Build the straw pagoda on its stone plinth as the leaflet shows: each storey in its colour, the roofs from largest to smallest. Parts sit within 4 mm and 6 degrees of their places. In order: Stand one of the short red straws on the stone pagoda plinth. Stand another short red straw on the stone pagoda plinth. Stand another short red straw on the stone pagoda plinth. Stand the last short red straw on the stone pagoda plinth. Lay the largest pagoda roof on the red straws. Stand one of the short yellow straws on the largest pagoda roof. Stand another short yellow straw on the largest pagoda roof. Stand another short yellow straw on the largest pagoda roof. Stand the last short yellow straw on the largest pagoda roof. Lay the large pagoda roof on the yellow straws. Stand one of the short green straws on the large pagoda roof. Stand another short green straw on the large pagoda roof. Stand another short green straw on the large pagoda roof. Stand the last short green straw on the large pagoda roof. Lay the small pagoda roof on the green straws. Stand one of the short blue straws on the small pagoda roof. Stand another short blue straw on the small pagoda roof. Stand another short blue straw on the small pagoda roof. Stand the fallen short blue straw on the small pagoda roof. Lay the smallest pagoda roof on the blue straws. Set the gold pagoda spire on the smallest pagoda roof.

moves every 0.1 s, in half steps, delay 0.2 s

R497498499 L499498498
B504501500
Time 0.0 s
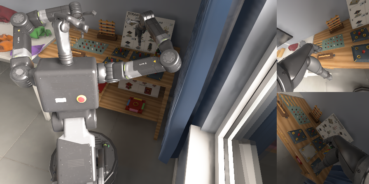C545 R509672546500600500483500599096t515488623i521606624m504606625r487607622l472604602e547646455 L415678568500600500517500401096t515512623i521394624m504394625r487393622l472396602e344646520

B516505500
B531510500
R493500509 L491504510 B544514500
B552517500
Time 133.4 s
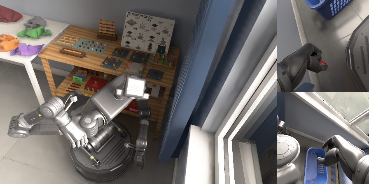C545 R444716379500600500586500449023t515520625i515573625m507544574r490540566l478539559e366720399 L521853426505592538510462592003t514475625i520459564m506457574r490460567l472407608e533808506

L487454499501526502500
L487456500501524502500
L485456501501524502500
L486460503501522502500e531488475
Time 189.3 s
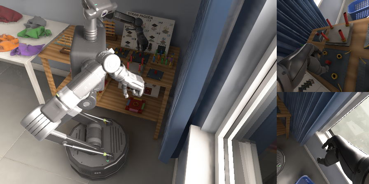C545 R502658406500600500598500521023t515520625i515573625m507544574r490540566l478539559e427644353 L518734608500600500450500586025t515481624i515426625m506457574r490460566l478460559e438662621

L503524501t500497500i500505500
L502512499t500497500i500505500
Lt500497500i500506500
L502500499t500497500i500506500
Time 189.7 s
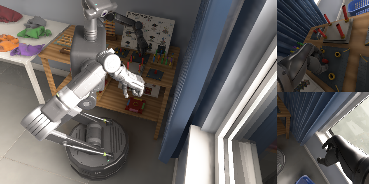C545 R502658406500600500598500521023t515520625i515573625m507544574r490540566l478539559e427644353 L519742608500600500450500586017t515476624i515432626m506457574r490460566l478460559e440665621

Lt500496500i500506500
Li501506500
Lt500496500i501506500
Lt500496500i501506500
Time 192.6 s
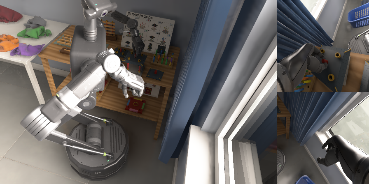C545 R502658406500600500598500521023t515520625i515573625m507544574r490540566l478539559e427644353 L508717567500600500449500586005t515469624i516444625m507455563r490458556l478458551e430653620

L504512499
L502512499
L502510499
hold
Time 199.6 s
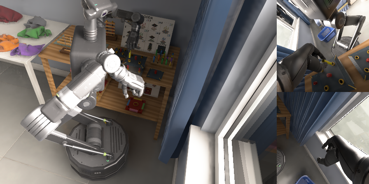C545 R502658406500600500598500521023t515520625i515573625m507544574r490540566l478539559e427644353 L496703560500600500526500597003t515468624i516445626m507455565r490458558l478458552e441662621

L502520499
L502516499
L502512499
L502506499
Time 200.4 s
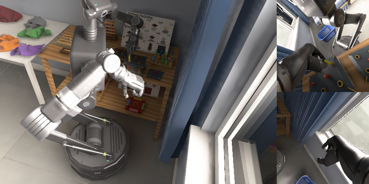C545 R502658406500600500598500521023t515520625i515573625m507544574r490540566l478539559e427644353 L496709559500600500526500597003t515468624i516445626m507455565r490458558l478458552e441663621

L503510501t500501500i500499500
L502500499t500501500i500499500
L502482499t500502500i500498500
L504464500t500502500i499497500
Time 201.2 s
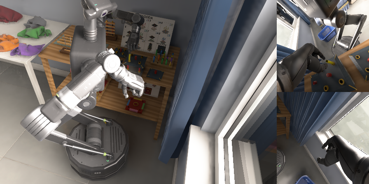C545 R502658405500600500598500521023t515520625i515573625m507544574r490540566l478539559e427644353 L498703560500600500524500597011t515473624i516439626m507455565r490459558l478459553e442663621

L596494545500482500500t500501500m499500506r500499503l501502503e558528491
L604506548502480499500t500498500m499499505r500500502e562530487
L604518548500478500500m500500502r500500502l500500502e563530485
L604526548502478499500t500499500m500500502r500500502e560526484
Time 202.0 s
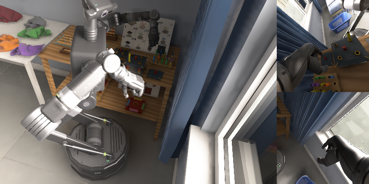C545 R502658406500600500598500521023t515520625i515573625m507544574r490540566l478539559e427645353 L536704578499600500497500600023t515479624i515427625m506457574r490459566l478462559e465674616

L593550544502480499500
L586554540502482499500
L570556531502486499500
L552552523501488497500
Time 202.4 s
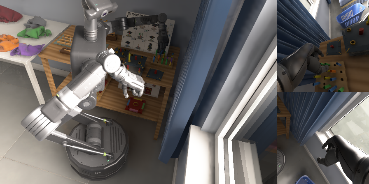C545 R503658406500600500598500521023t515520625i515573625m507544574r490540566l478539559e427645353 L555714588499600499481500598023t515479624i515427625m506457574r490460566l478462559e479678610

L529542515
L512530508501496497500
L503516503
L501506502
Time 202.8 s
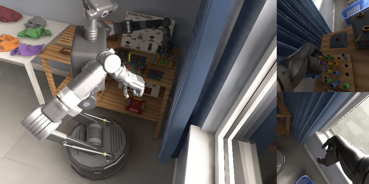C545 R503659406500600500598500521023t515520625i515573625m507544574r490540566l478539559e427645353 L565724592499600499475500597023t515479624i515427625m506457574r490460566l478462559e488681604

hold
hold
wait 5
L500520500t500495500i500504500
L501538502
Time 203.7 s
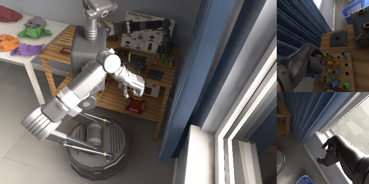C545 R503659406500600500598500521023t515520625i515573625m507544574r490540566l478539559e427645353 L565725592500600500474500597023t515479624i515427625m506457574r490460566l478462559e488682603

L501540502t500495500
L500526500t500496500i500504500e502502499
Lt500496500i500504500
L500502500t500496500i500504500
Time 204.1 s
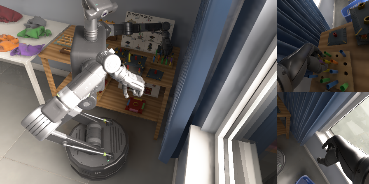C545 R503659406500600500598500521023t515520625i515573625m507544574r490540566l478539559e427645353 L565732593500600500474500597016t515474624i515430625m506457574r490460566l478462559e488684603

Lt500496500i500504500
Lt500496500i500504500
Lt500496500i500504500
Lt500496500i500504500
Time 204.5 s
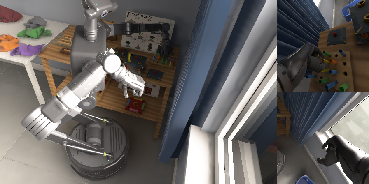C545 R503659406500600500598500521023t515520625i515573625m507544574r490540566l478539559e427644353 L565733592500600500474500597009t515469624i515435625m506457574r490460566l478462559e488684603

Lt500496500i501504500
Lt500496500i501505500
Lt500496500
Lt500499499i500501499
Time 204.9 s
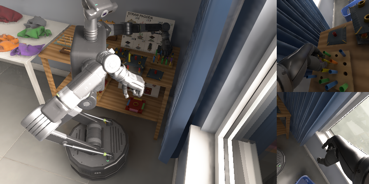C545 R503659406500600500598500521023t515520625i515573625m507544574r490540566l478539559e427644353 L565733592500600500474500597002t515465624i516439625m506457574r490460566l478462559e488684603

Lt500494498i500505498m500500498r500500499l501499499
L503490501t501493498i501507498m500500497r500500497l501499497
L502474499i501506498m500500497
L495450498i501506498m500500497r500500497l501500497
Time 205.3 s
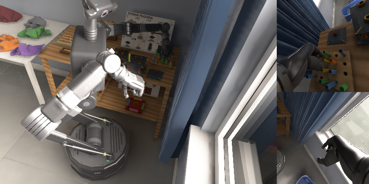C545 R503659406500600500598500521023t515520625i515573625m507544574r490540566l478539559e427644353 L565733593500600500474500597000t515464624i516441625m506457574r490460565l479461558e488684603

L482430498m500500497r500500497
L464418494m500500497l500500498
L444416489t500493498m500500497r500500497l500499498
L426422485
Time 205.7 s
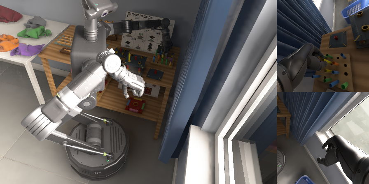C545 R503659406500600500598500521023t515520625i515573625m507544574r490540566l478539559e427644353 L563722592500600500474500597000t515464624i516441625m506456570r490460561l479461555e486681605

L417432484m500500497r500499498l500499498
L410440483e417468540
L407446481
L403452481m500499498r500499499l500499500
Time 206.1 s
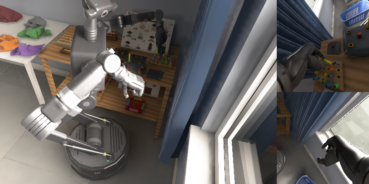C545 R503659406500600500598500521023t515520625i515573625m507544574r490540566l478539559e427644353 L547706589501600500474500597000t515463624i516441625m506456566r490460559l479459553e472676613

L402458479
L400466480
L398474479
L402486479
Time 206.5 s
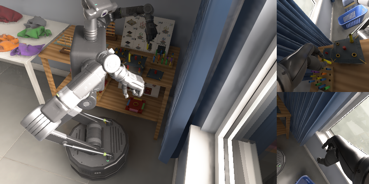C545 R502658406500600500598500521023t515520625i515573625m507544574r490540566l478539559e427644353 L526696585501600500474500597000t515463624i516441625m506455564r490459558l478459552e453668620

L409502481
L429520486
L452534491
L474538495
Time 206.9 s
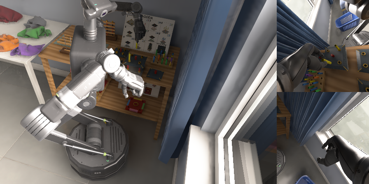C545 R502658406500600500598500521023t515520625i515573625m507544574r490540566l478539559e427644353 L506695581500600500474500597000t515463624i516441625m506455564r490458558l478458552e431654620

L491534499
L498522501
hold
L502500499
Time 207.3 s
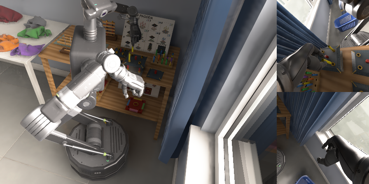C545 R502659406500600500598500521023t515520625i515573625m507544574r490540566l478539559e427644353 L501702580500600500474500597000t515463624i516441625m506455564r490458558l478458552e424647618

hold
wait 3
L504500500
hold
hold
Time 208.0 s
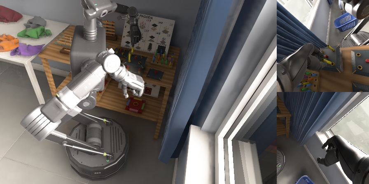C545 R502658406500600500598500521023t515520625i515573625m507544574r490540566l478539559e427644353 L501703580500600500474500597000t515463624i516441625m506455564r490458558l478458552e424647618

L502500499
L502512499
L501522502t502493498r500499499
L501524502
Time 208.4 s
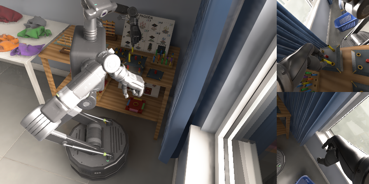C545 R502658406500600500598500521023t515520625i515573625m507544574r490540566l478539559e427644353 L501703580500600500474500597000t515463624i516441625m506455564r490458558l478458552e424647618

L503520501
L502516499
L502512499
hold
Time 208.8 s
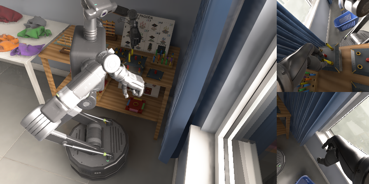C545 R502658406500600500598500521023t515520625i515573625m507544574r490540566l478539559e427644353 L501708580500600500474500597000t516463624i516441625m506455564r490458557l478458552e425647618

L502502499
hold
hold
L503504501t500495498i500504499
L503510501t500498500i500501500
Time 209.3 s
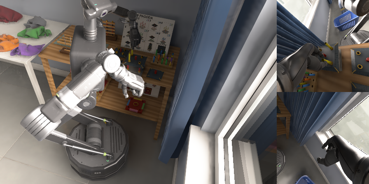C545 R502658406500600500598500521023t515520625i515573625m507544574r490540566l478539559e427644353 L501709580500600500474500597000t516463624i516441625m506455564r490458557l478458552e425648618

L502510499t500501500i500499500
L502502499t500502500i500499500
L502484499t500502500i500498500
L504466500t500503500i500498500
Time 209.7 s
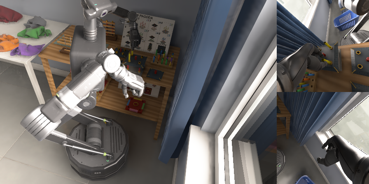C545 R502658406500600500598500521023t515520625i515573625m507544574r490540566l478539559e427644353 L501711580500600500474500597002t516464625i516439625m506455564r490458557l478458552e425648618

L511452502t500507500i500494500m500500502r500501501l500501501
L526446507t500512500i500489500m500502504r500501502l501502503
L551456515t499511500i499490500m500501503r500502506l500501503
L575474523i499494500m500501507
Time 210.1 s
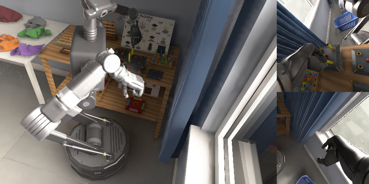C545 R502658406500600500598500521023t515520625i515573625m507544574r490540566l478539559e427644353 L502704580500600500474500597009t516470625i516435625m506455565r490458558l478459553e425648618

L593492527m500500506r500501504l500500502
L604506531t500502500m500500505r500500503
L604518531t500501500l500500502e606566492
L603524529r500500502e601554483
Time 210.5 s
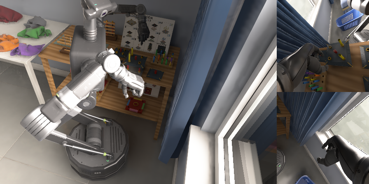C545 R502659406500600500598500521023t515520625i515573625m507544574r490540566l478539559e427644353 L518699585500600499474501597022t515479625i515427625m506457573r490460563l478460556e438660621

L603530529l500500502e600542477
L600536528m500500501l501501502
L599542529
L597546530
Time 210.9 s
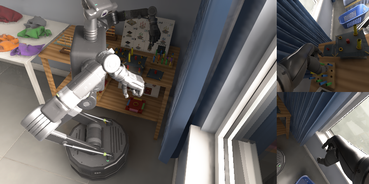C545 R502659406500600500598500521023t515520625i515573625m507544574r490540566l478539559e427645353 L539705592500600499474501597022t515479625i515427625m506457573r490460566l478460558e460672618

L590552528
L583554526
L566554522
L547550517
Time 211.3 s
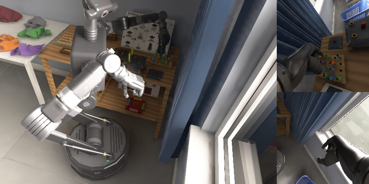C545 R503658406500600500598500521023t515520625i515573625m507544574r490540566l478539559e427645353 L558715598499600499474501597022t515479625i515427625m506457574r490460566l479461559e480677609

L525540510
L511528507
L503514503
hold
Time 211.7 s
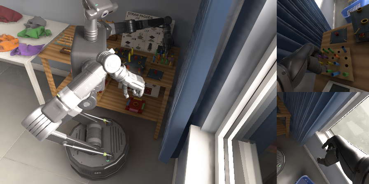C545 R503659406500600500598500521023t515520625i515573625m507544574r490540566l478539559e427645353 L567724600500600499474501597022t515479625i515427625m506457574r490460566l479461559e493678601

hold
hold
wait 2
L498498501
hold
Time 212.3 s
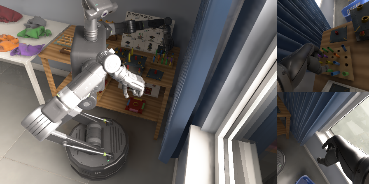C545 R503659406500600500598500521023t515520625i515573625m507544574r490540566l478539559e427645353 L567725601500600500474500597022t515479625i515427625m506457574r490460566l479461559e493679600

hold
hold
L500520500t500494500i500505500
L502540499
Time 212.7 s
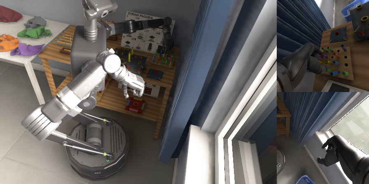C545 R503659406500600500598500521023t515520625i515573625m507544574r490540566l478539559e427645353 L567725601500600500474500597022t515479625i515427625m506457574r490460566l479461559e493679601

L502540499i500505500
L500526500t500495500i500505500
L500512500t500495500i500505500
Li500505500
